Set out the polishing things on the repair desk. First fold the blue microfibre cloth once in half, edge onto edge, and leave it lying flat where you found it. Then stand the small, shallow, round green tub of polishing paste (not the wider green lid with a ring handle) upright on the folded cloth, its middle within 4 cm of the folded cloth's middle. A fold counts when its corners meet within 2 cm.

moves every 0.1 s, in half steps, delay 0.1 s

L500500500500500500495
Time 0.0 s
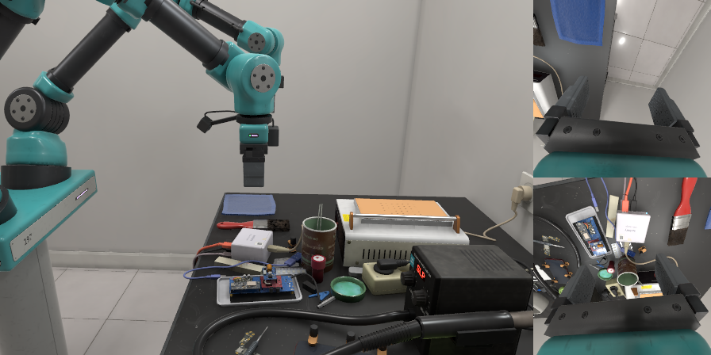C519 R496564443500600500498500600094 L502549562501600501499499600094

L498510491
L494524477500500500485
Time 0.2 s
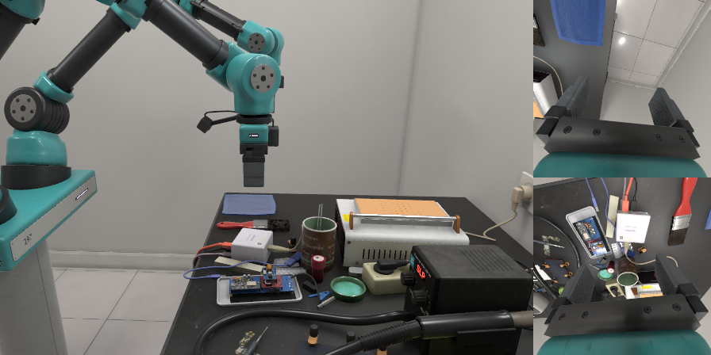C519 R496564443500600500498500600094 L502550561501600500499500600089

L488546458
L484566440500500500489
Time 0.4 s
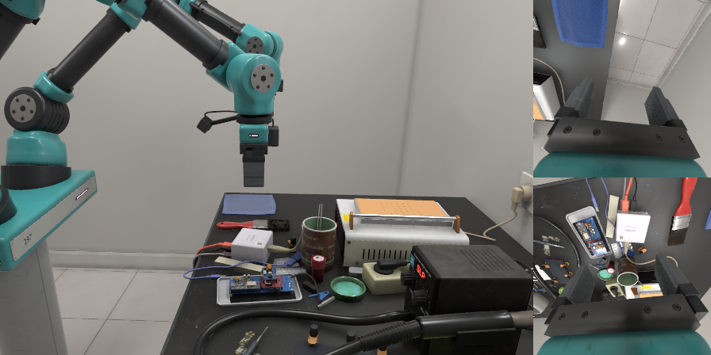C519 R496564443500600500498500600094 L501553558501600501499499600079

L481578430
L479580424500500500488
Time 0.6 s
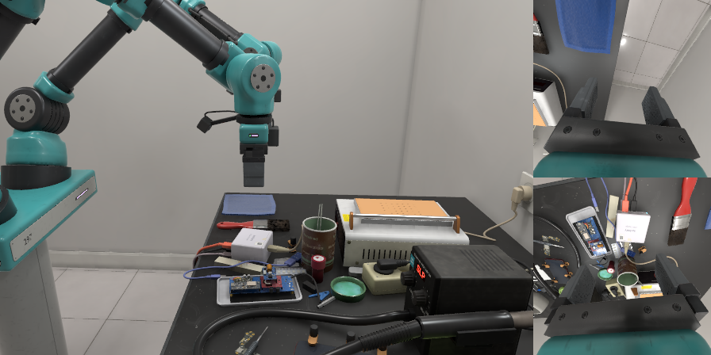C519 R496564443500600500498500600094 L500561551501600501499499600069

L479580424
L481582424498500501488
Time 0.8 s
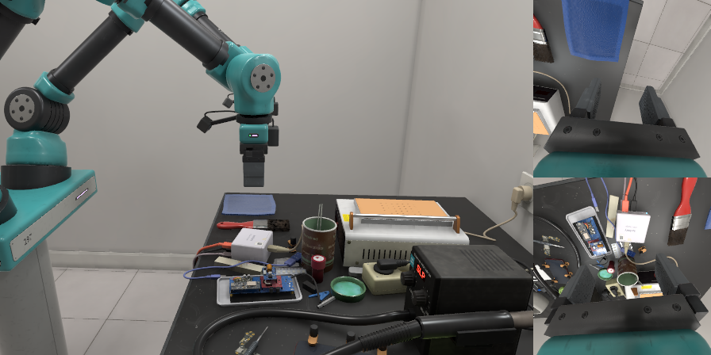C519 R496564443500600500498500600094 L497569543501600501499499600058

L481580427
L480580426500500500489
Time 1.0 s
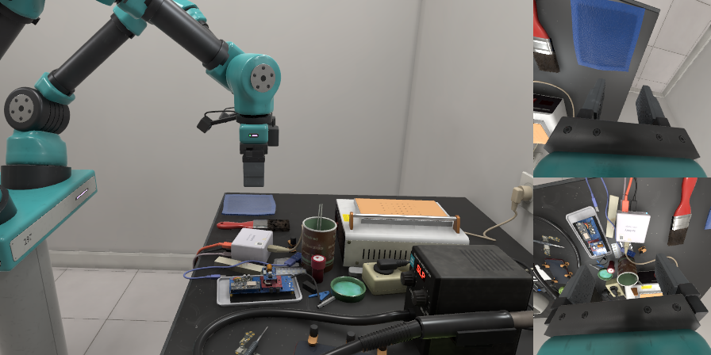C519 R496564443500600500498500600094 L496578535500600500499500600049

L479580424
L480580426500500500494
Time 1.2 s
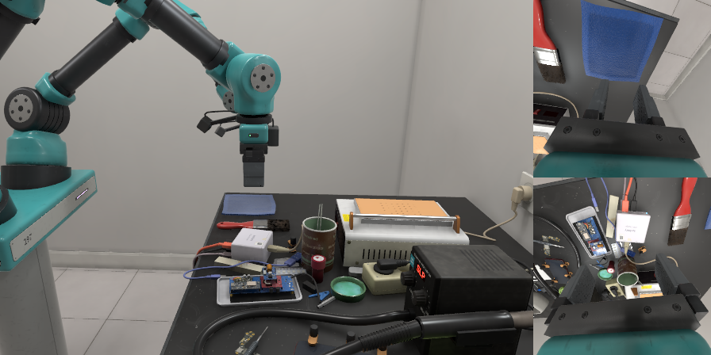C519 R496564443500600500498500600094 L493587526500600501499499600039

L483568439
L488548458
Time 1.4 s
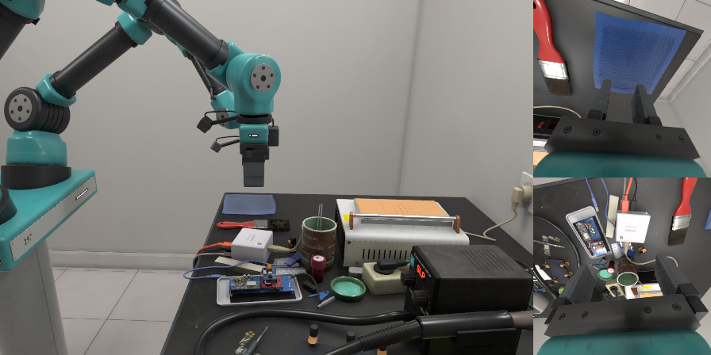C519 R496564443500600500498500600094 L491596518500600501499499600034

L494528474
L498510488
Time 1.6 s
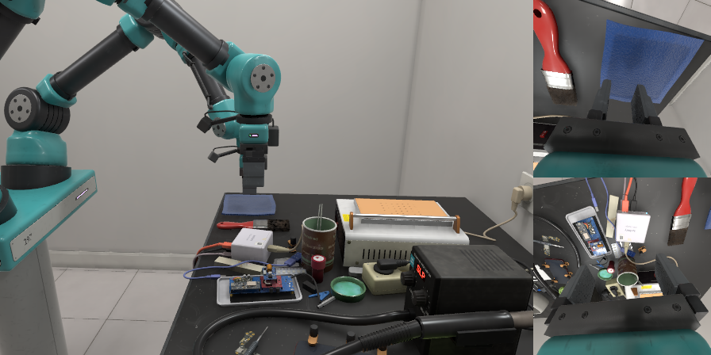C519 R496564443500600500498500600094 L490600515500600501499499600034

hold
L500500500
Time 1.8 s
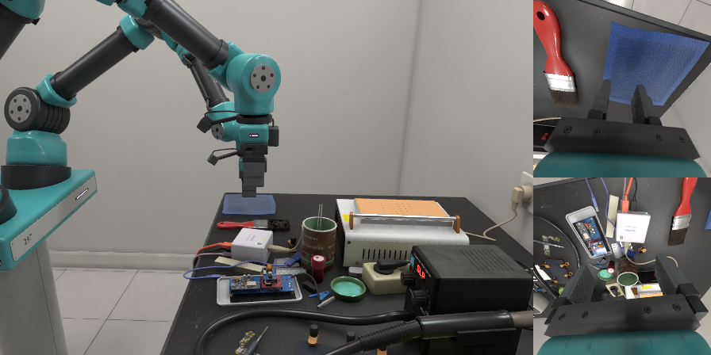C519 R496564443500600500498500600094 L490601514500600500499500600034

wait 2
L500502500
L498510491
L497522481
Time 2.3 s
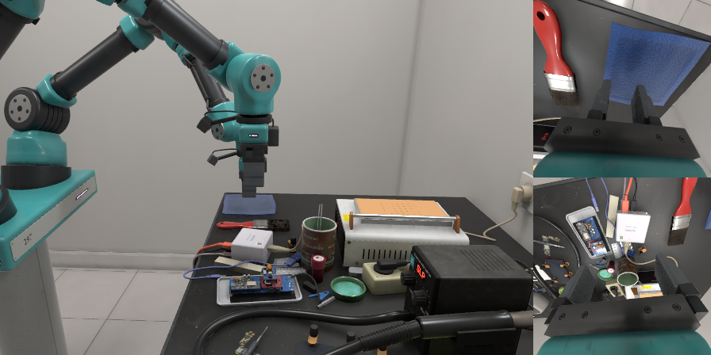C519 R496564443500600500498500600094 L490601513500600500499500600034

L497536471
L497546469
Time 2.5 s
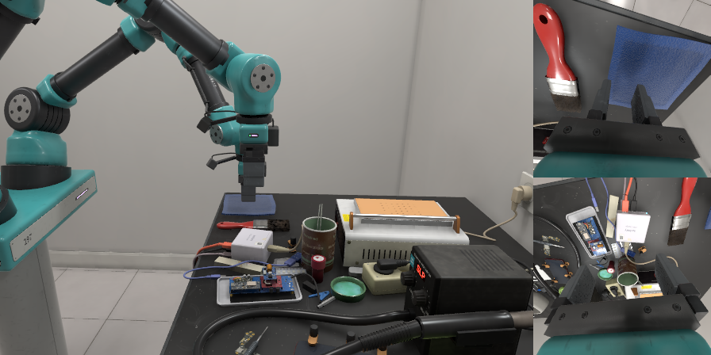C519 R496564443500600500498500600094 L490604511500600500499500600034

L496546477
L498534491
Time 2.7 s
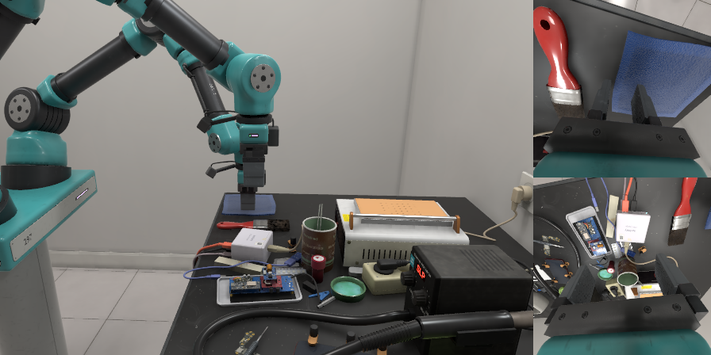C519 R496564443500600500498500600094 L489611507500600500499500600034

L499520498
L500514500
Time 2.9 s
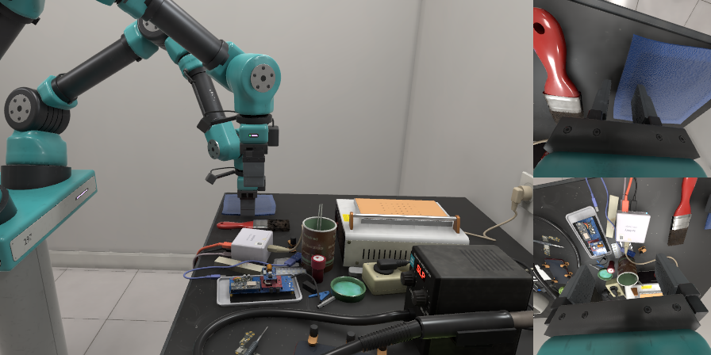C519 R496564443500600500498500600094 L489613507500600500499500600034

L500508500
hold
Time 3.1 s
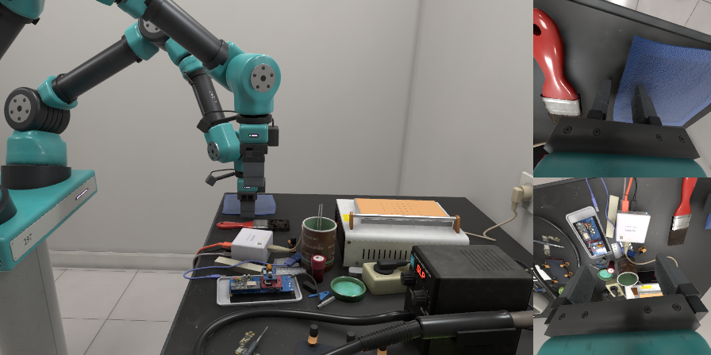C519 R496564443500600500498500600094 L489613507500600500499500600034

hold
L500506500498502501465
hold
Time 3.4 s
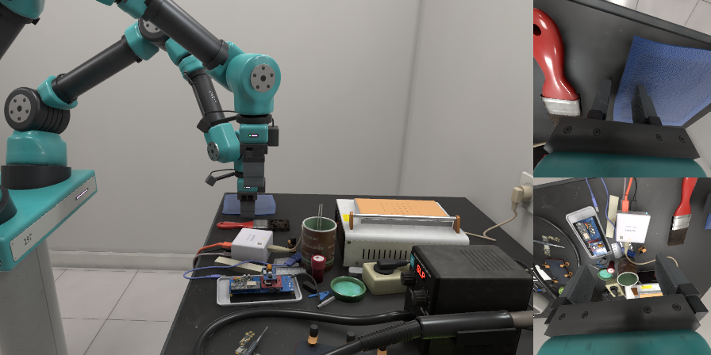C519 R496564443500600500498500600094 L489613507500600501499499600034

hold
hold
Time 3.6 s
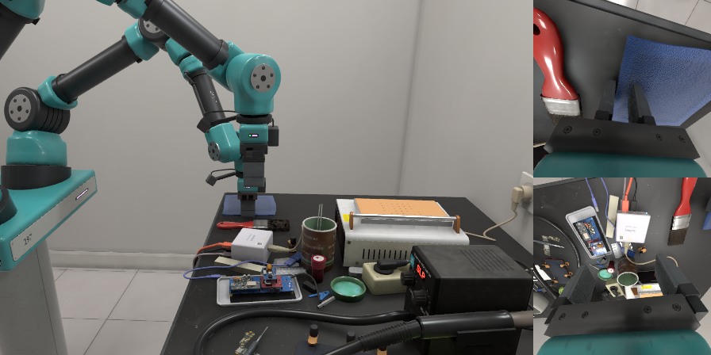C519 R496564443500600500498500600094 L489613507500600500500500600018

hold
hold
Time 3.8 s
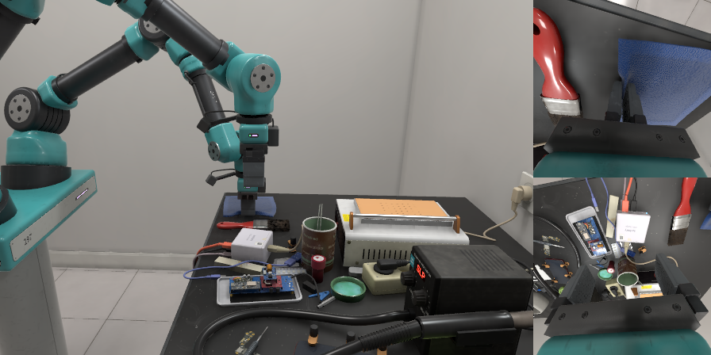C519 R496564443500600500498500600094 L489613507500600500500500600005

hold
hold
L497492503494500499500
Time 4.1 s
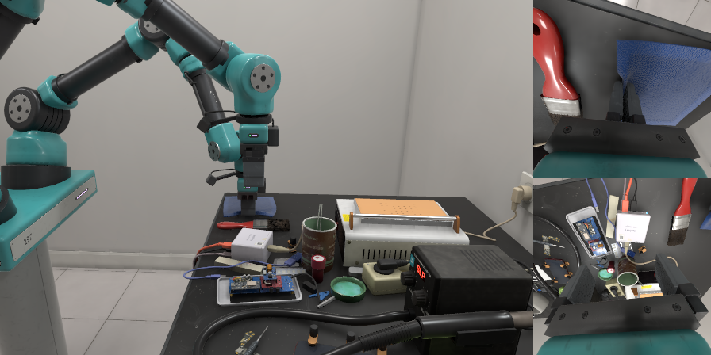C519 R496564443500600500498500600094 L489613507500600500500500600004

L496478508489500499500
L499456524480498501500
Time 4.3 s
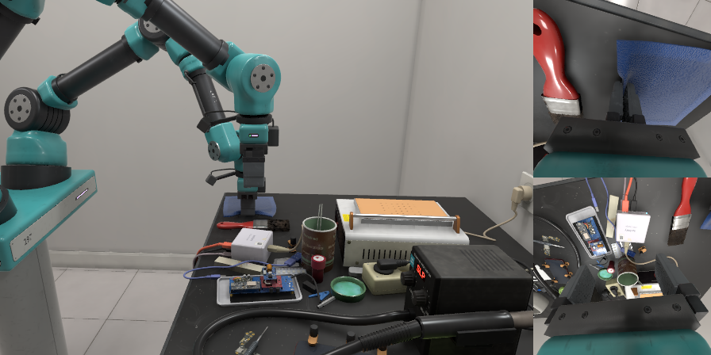C519 R496564443500600500498500600094 L489613507500600499500501600004

L500440541474498500500
L500446562469500500500
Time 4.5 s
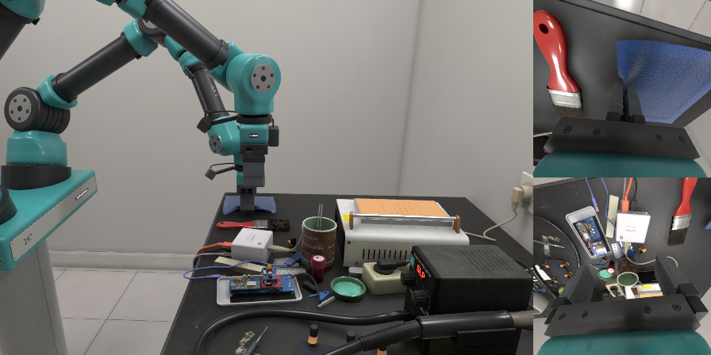C519 R496564443500600500498500600094 L489608509500600492499508600004

L499464577469500500500
L499486571474500500500
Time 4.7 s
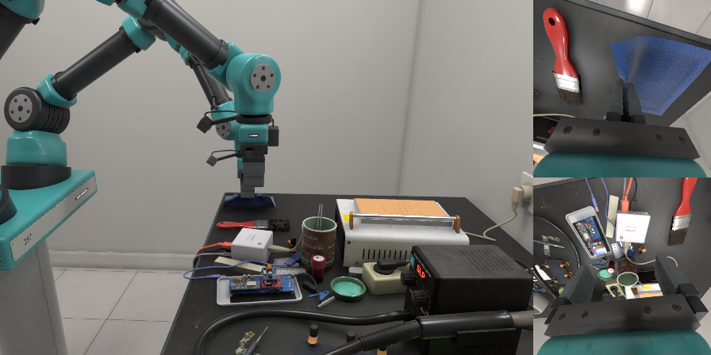C519 R496564443500600500498500600094 L489602516500598481499519598004

L499502555480500501500
L500514547482500500500
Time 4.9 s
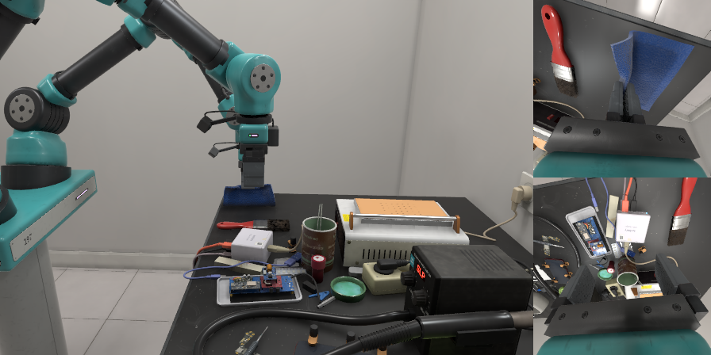C519 R496564443500600500498500600094 L489600525500595470499530595004

L500520541482500500500
L501528533482500500500
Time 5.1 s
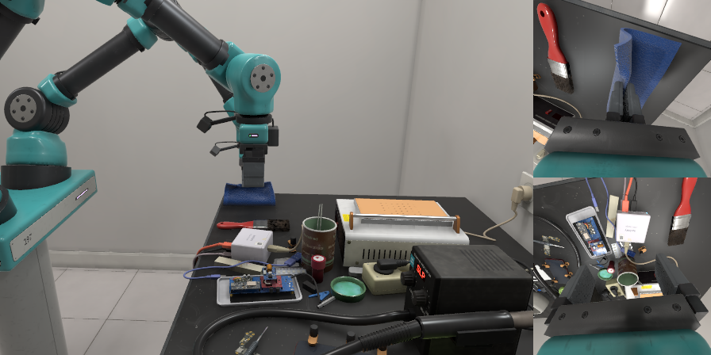C519 R496564443500600500498500600094 L489602529501594465499535594004

L502534527480500501500
L498532517483500501500
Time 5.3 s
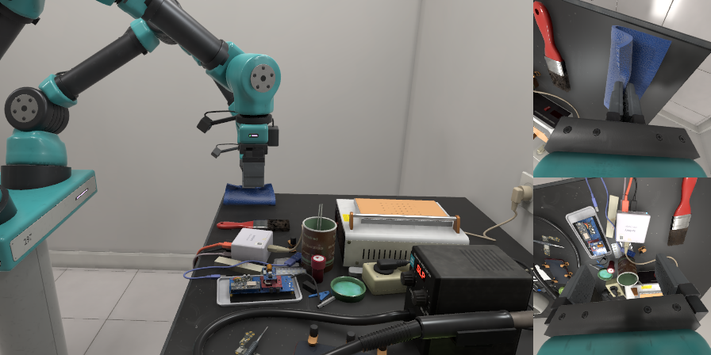C519 R496564443500600500498500600094 L489604533501591459499541591004

L499524508487500500500
L500512503
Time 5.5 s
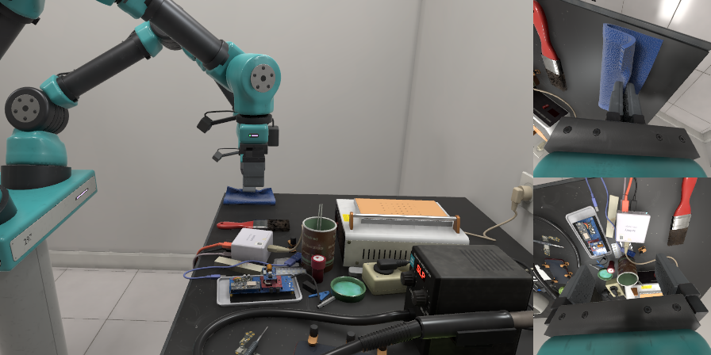C519 R496564443500600500498500600094 L489608535500588453499547588004

L501504502497500500500
hold
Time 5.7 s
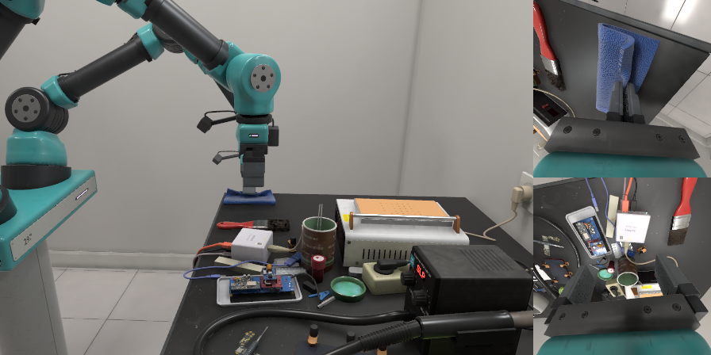C519 R496564443500600500498500600094 L489610536500587450499550587004

hold
L499500498500500500517
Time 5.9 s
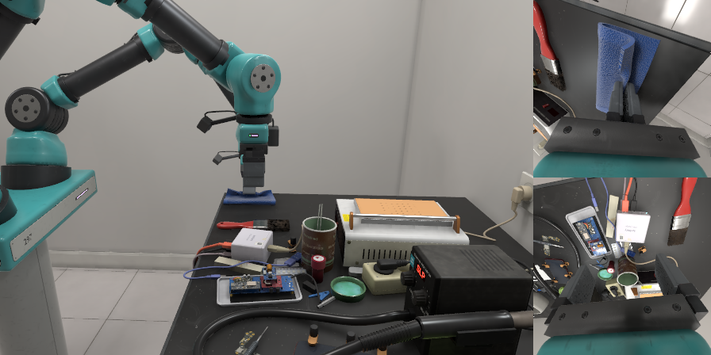C519 R496564443500600500498500600094 L489610536500587450499550587004

hold
hold
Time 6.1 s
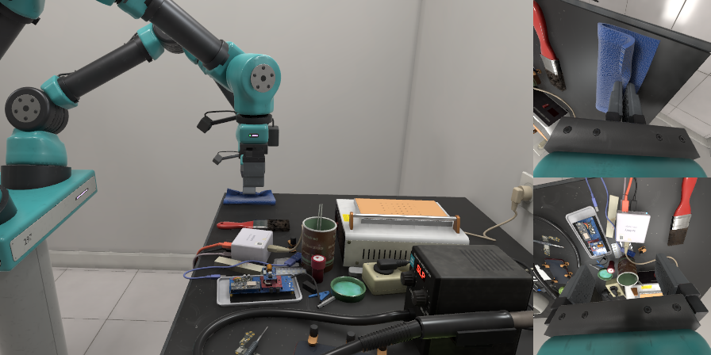C519 R496564443500600500498500600094 L489610536500587450499550587010

hold
hold
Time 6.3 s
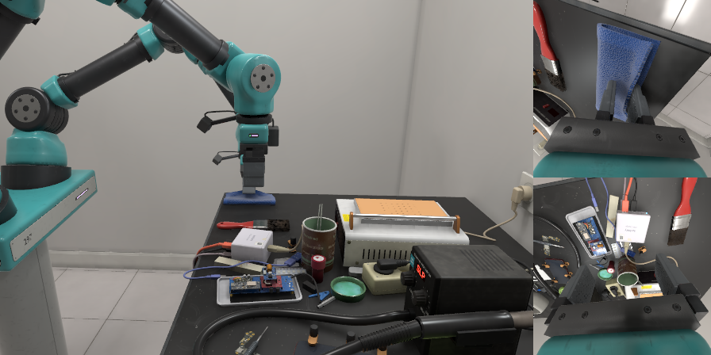C519 R496564443500600500498500600094 L489610536500587450499550587021

hold
R515504490500502500500 L499490508
R533508477500504500494 L500478518
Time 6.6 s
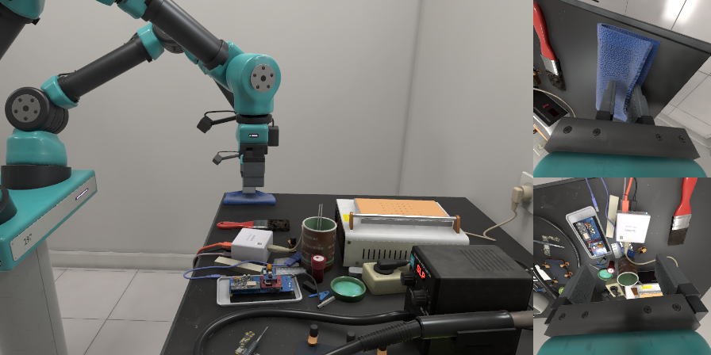C519 R496564443500600500498500600094 L489610536500587450499550587021

R558514460499506498500 L500464528
R579520448500508497494 L498452535500500500504
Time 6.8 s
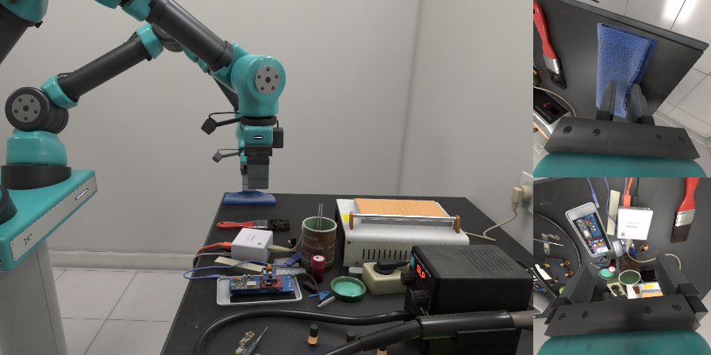C519 R499565440500600500500500600090 L488608537500587450499550587021

R589524441500510497500 L491450539
R589526439499512496494 L483450542500500500516
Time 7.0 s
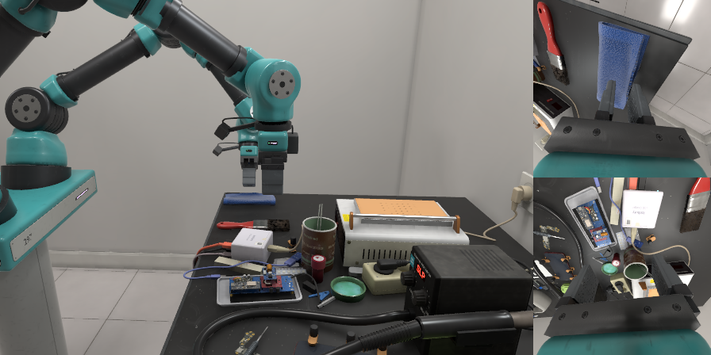C519 R507567435501600501503499600084 L488603541500587450499550587025

R588534443499512496500 L471448550
R583546447499510496500 L458446556500502500524
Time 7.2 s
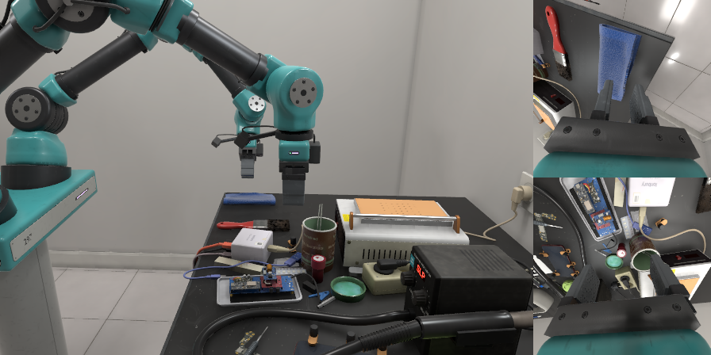C519 R517570428502600500507499600078 L486597546501587450499550587033

R577566454497508497500 L449446563
R566580463499506498500 L445448562500500500525
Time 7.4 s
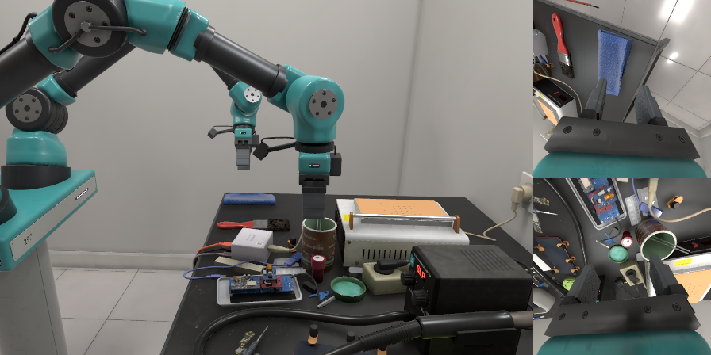C519 R526574423503600500511499599078 L482591552501587450500550587050

R550590476 L445448562
R537596485 L445446562498500501523
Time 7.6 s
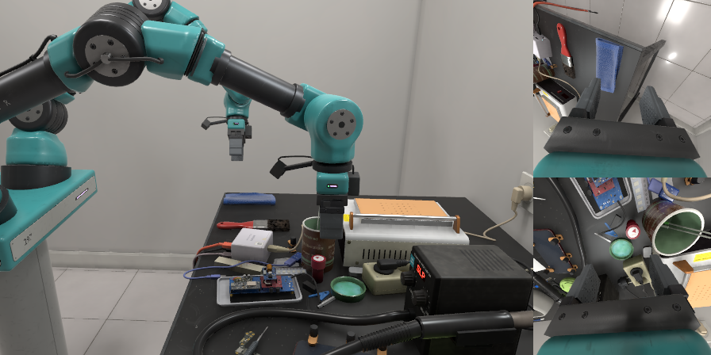C519 R535585418504600500514500599078 L474584560501587450500550587070

R523576494 L448452559
R513550497 L453456552501500502511
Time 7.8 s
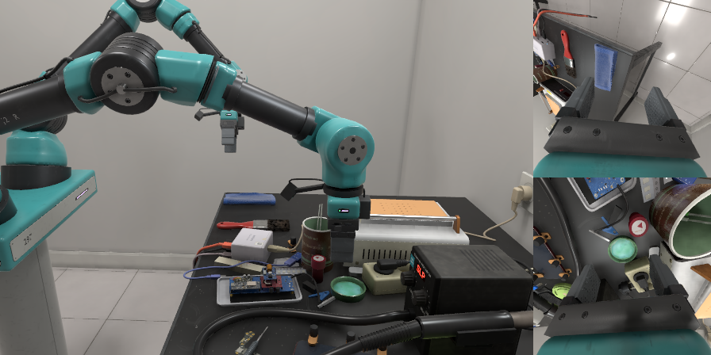C519 R538593417504600500514500599078 L470580565501587450500550587083

R506524501 L465466539
L478480524
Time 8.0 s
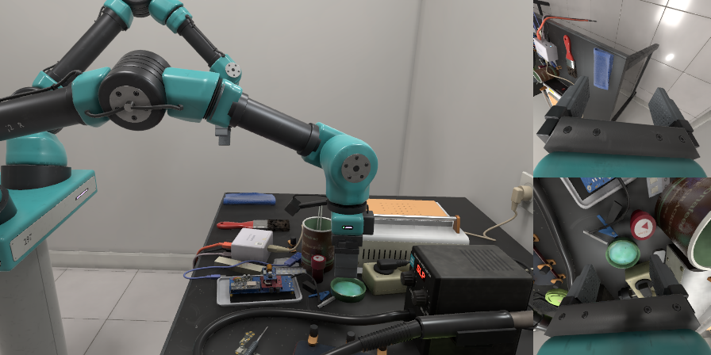C519 R539598416504600500514500599078 L465575571501587450499550587094

R501502502 L491492510
hold
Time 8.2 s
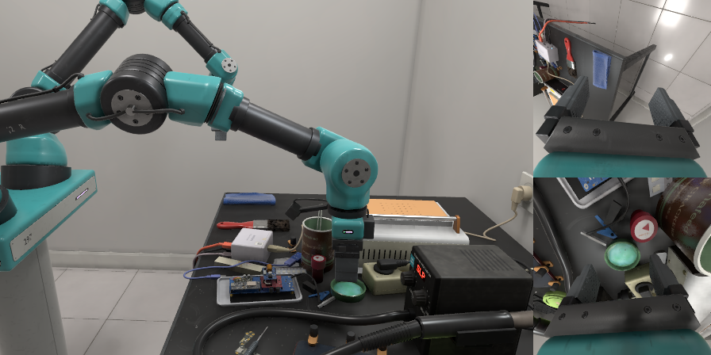C519 R540600416504600500514500599078 L462572574500587450499550587094

L500500500
R500500500
